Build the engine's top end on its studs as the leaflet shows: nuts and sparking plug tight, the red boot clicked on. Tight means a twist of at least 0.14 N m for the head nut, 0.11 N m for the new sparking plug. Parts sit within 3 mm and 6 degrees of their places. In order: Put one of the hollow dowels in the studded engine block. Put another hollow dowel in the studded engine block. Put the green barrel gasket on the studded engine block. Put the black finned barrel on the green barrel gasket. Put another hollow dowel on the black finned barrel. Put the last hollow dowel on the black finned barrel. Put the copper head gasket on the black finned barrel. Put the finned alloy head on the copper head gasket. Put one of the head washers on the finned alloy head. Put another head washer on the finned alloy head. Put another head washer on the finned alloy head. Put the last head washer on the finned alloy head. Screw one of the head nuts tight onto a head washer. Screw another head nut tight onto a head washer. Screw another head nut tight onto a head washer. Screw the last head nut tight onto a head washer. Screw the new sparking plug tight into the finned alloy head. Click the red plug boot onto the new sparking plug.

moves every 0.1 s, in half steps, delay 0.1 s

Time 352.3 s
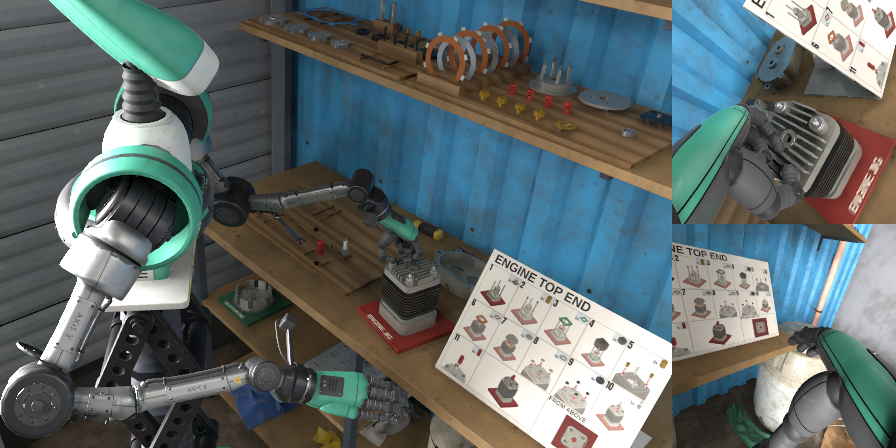C532 R524720455547581536588460474096t515479618i521615619m504616620r488616616l472611597e402681413 L546718562500600500400500499009t523470606i518437607m506456574r490460566l479460559e445696587

L481506527
L457506521t493499500
L462506511t492501500
L487500488t497500500
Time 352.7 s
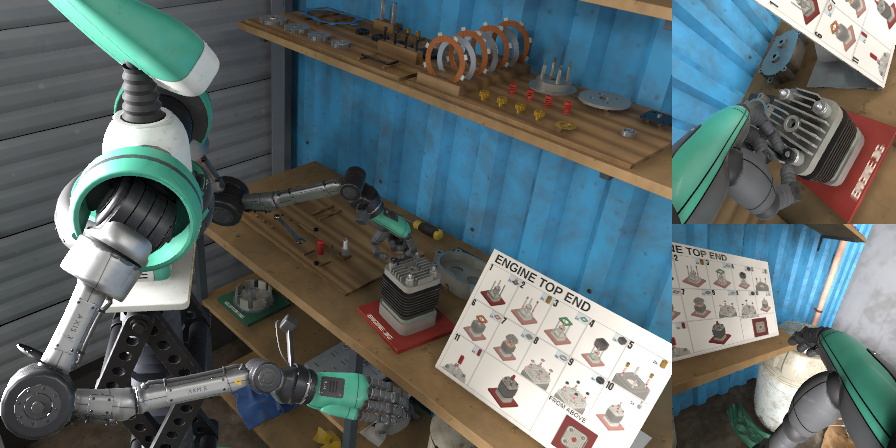C532 R525720456547581536588460474096t515479618i521615619m504616620r488616616l472611597e402681413 L540719565500600500400500499009t517470606i518435608m506456574r490460566l479460559e439698590

L496500474t499500500i500502500
L497500466t501500500
L518502472t501500500i501504499
L541502489i501506498
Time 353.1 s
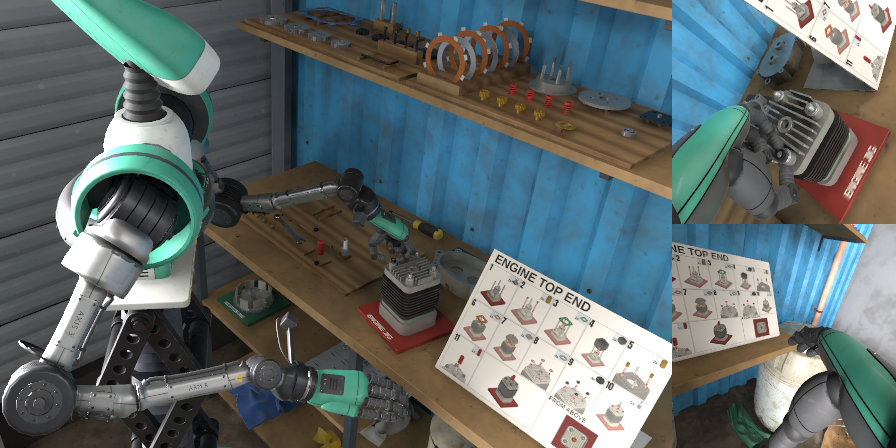C532 R525720456547581536588460474096t515479618i521615619m504616620r488616616l472611597e402681413 L540719561500600500400500499010t517470606i517434609m506456574r490460566l479460559e440698588

L535498510i500502499
L511498522
L502500530i500499501
L502502533
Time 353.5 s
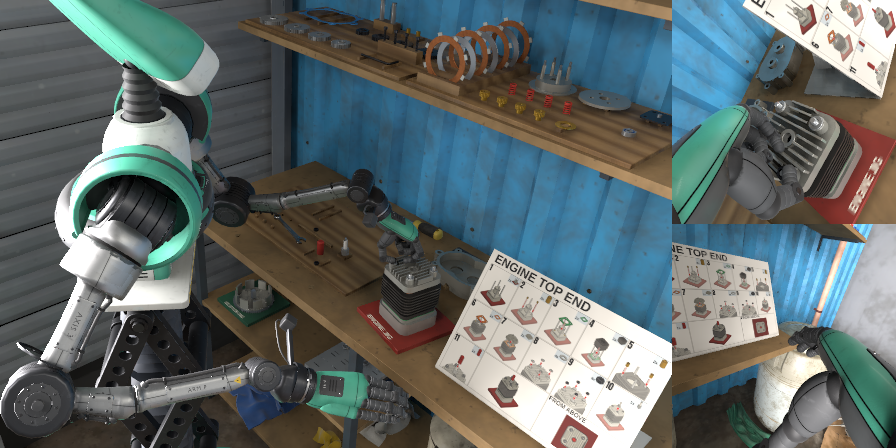C532 R524720455547581536588460474096t515479618i521615619m504616620r488616616l472611597e402681413 L546719562500600500400500499009t523471607i518437608m506457574r490460566l479460559e445697587

L481502527
L456504522t491498500
L462504511t490500499
L487500488t497500500
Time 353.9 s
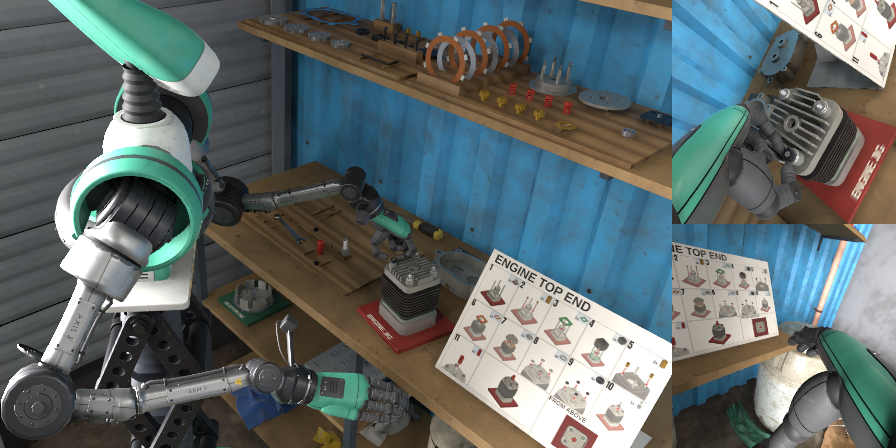C532 R525720455547581536588460474096t515479618i521615619m504616620r488616616l472611597e402681413 L540719565500600501400500499008t518469607i518435609m506457574r490460566l479460559e440698589

L498500473t501501500i500502499
L498500467
L518500475i501504498
L541500489i501505498
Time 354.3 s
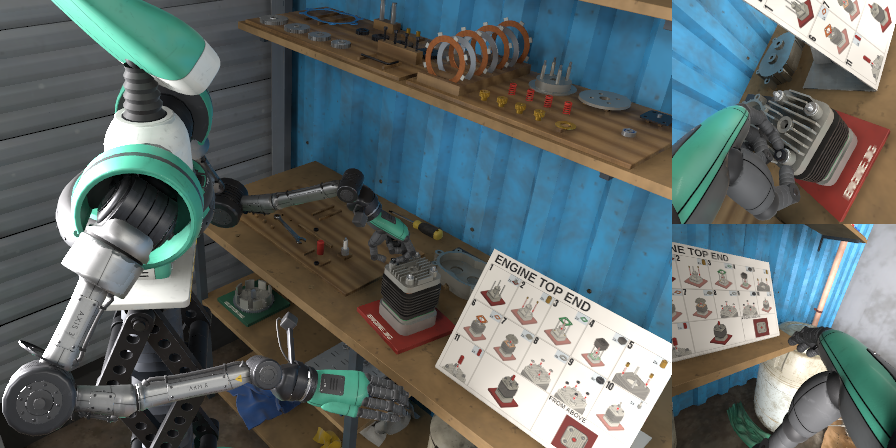C532 R525720456547581536588460474096t515479618i521615619m504616620r488616616l472611597e402681413 L542719560500600500400500499009t517470606i518435608m506457574r490460566l479460559e441698587

L535498510i500502499
L511500522i499500500
L502500530t499499500i500499500
L502502533
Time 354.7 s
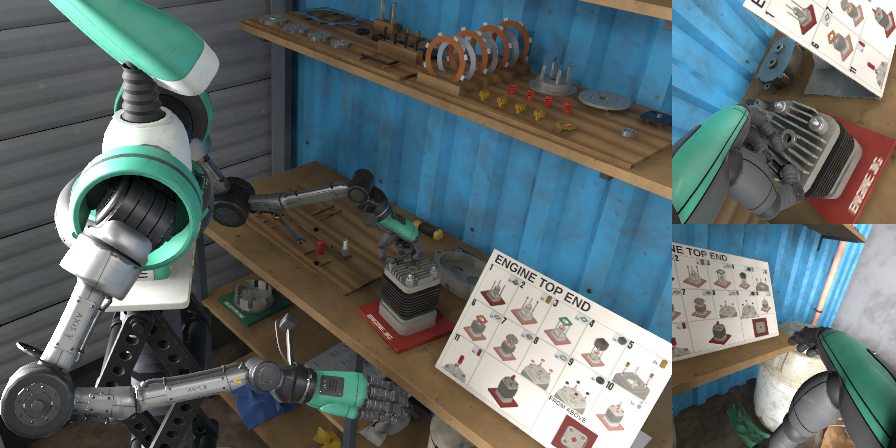C532 R524720455547581536588460474096t515479618i521615619m504616620r488616616l472611597e402681413 L546719561500600500400500499009t522471606i518437607m506457574r490460566l479460559e445697587

L481504527
L456506522t491498499
L464506510t490498499
L487502488t498500500
